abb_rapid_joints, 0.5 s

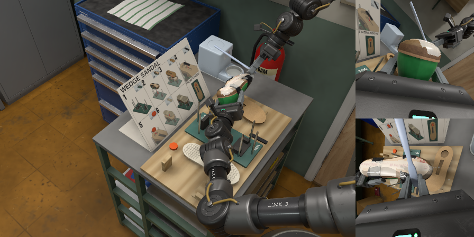R joints 101 59 -115 114 -38 -2 -48, 541 -273 270, 35 45 -82, 27 -89 -37, 17. L joints 51 18 -80 85 -4 9 -100, 555 -122 241, 25 -97 -7, -85 -25 47, 73. Torso joints 877. Base. Camera 251 726 1096, 36 -56 -74, -85 -53 0
T_ROB_R: MoveAbsJ [101.1,58.5,-115.3,114.3,-38.4,-1.9,-48.2], vmax, fine, tool0;
T_ROB_R: g_MoveTo 16.9;
T_ROB_L: MoveAbsJ [50.9,18.0,-80.5,85.4,-3.7,8.8,-99.8], vmax, fine, tool0;
T_ROB_L: g_MoveTo 73.3;
Set_torso [876.8];
Set_base [0.0,0.0,0.0];

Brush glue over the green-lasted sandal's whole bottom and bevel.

T_ROB_R: MoveAbsJ [89.6,56.0,-113.9,82.7,-30.5,44.2,-54.4], vmax, fine, tool0;
T_ROB_R: g_MoveTo 0.1;
T_ROB_L: MoveAbsJ [50.5,18.1,-80.3,85.5,-3.1,9.7,-100.0], vmax, fine, tool0;
T_ROB_L: g_MoveTo 65.0;
